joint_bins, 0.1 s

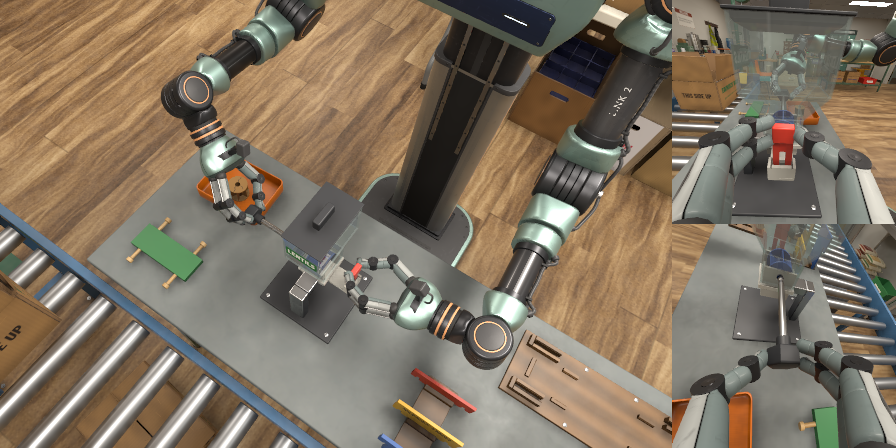R joints 4 22 95 68 -80 -6, 495 -193 942, 25 71 -66, 94 -1 34, 28, tips 0 -23 145, 12 21 146, -12 23 147. L joints 15 5 71 85 -91 -5, 497 48 977, 0 -99 -17, -100 0 0, 18, tips 0 17 144, 12 -18 146, -12 -18 146. Torso joints 822. Base. Camera 787 153 1725, -41 -22 -88, -56 83 5

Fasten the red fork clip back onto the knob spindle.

128 127 129 126 128 129 28 128 128 128 128 128 128 128 128 128 128 128 130 128 128 129 7 128 128 128 128 128 128 128 128 128 128 128 128 128
